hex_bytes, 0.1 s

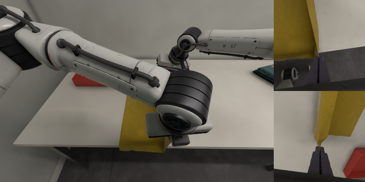R 127 372 457, -18 93 33, -98 -19 0, 2. L 116 358 150, 21 96 21, 98 -21 0, 2. Base. Head 0 45. Camera 1304, 0 71 71, 100 0 0

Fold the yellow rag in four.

80A88C8238338067E1FFF80576B7EC80B7E67FEFFF800800800800800
